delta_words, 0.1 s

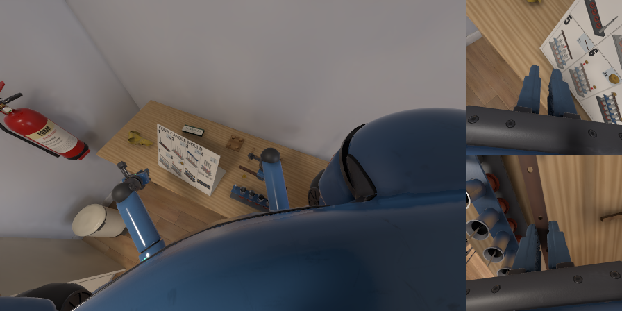R 155 782 313, 1 100 0, 47 -1 88, 15. L -449 726 314, -21 71 67, 96 0 30, 16. Base. Camera 1739, 0 87 49, 100 0 0

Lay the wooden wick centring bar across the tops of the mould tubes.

R left 14 up 17 near 40 tipnear 1 ccw 2 close 15 L right 0 B500500500
